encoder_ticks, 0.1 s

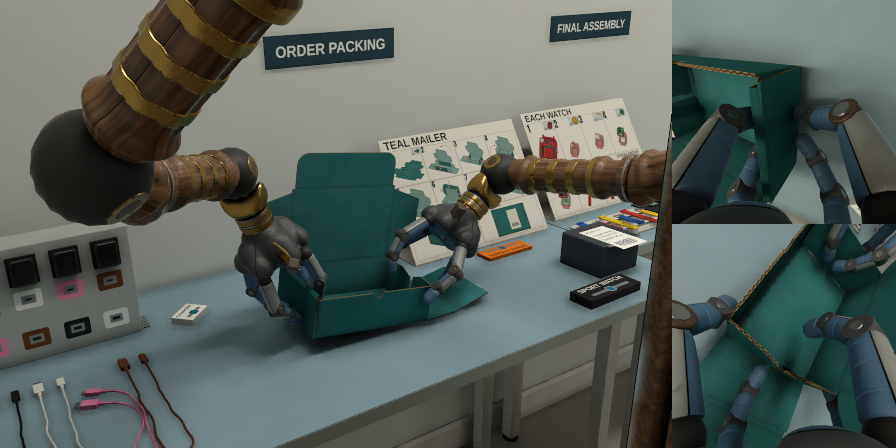R joints 56 23 -70 72 74 -75 1, 638 -114 63, 5 77 -63, 100 -8 -1, 156, tips 0 -83 179, 45 0 179, 1 92 180, -47 1 180. L joints 50 48 -101 84 66 -62 -11, 648 115 70, 2 -38 -93, -67 68 -30, 29, tips 0 29 180, 21 -1 177, 3 -20 178, -28 7 173. Torso joints 573. Base. Camera -293 558 590, 82 -46 -34, -50 -87 -4
2683,2312,1257,2866,2885,1200,2065,156,0,-83,179,45,0,179,1,92,180,-47,1,180,2619,2599,900,3003,2796,1340,1923,29,0,29,180,21,-1,177,3,-20,178,-28,7,173,573,0,0,2048

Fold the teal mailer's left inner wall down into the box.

2679,2314,1254,2867,2881,1200,2067,140,0,-78,180,45,0,178,0,85,181,-47,1,180,2662,2574,925,2991,2885,1354,1820,27,0,23,178,26,0,178,0,-26,178,-28,7,173,573,0,0,2048
